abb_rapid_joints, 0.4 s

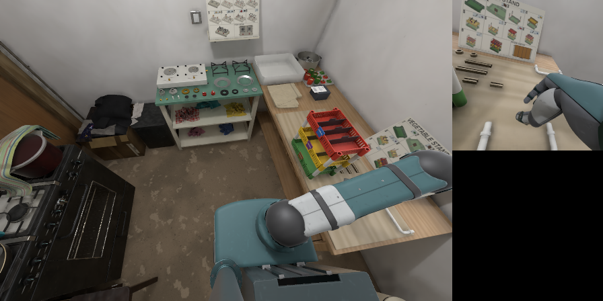R joints 77 63 111 -36 38, 216 -519 70, 40 -10 -91, -28 -96 -2, 13, tips 15 27 125, 15 66 126, 6 44 74. Torso joints 817. Base. Head -4 58. Camera 9 168 935, 53 -3 -84, -6 -100 0
MoveAbsJ [76.7,62.6,110.9,-36.0,38.0], vmax, fine, tool0;
g_MoveTo 12.9;
Set_thumb [14.7,27.2,124.7];
Set_index [15.0,66.4,125.6];
Set_middle [6.4,43.7,74.4];
Set_torso [817.2];
Set_base [0.0,0.0,0.0];
Set_head [-3.6,57.6];

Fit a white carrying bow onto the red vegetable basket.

MoveAbsJ [76.8,64.2,111.2,-41.4,40.3], vmax, fine, tool0;
g_MoveTo 12.5;
Set_thumb [14.6,27.2,124.7];
Set_index [14.8,66.5,125.6];
Set_middle [6.6,43.2,74.3];
Set_base [-0.2,0.0,0.0];
